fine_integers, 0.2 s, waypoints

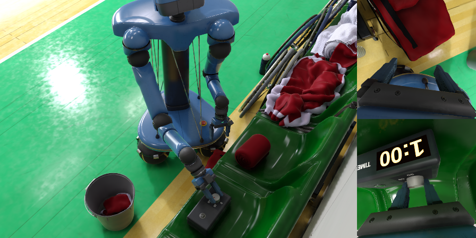R 803 55 615, 64 46 -61, -59 81 0, 38. L 287 200 383, 31 -7 -95, 22 -97 14, 94. Camera 1536 -186 1997, -66 8 -75, 14 99 -2
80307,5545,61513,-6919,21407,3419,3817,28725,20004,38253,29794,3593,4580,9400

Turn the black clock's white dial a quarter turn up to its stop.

80271,5483,61667,-5194,21706,2555,2820,28709,20003,38266,29787,3591,4595,9400
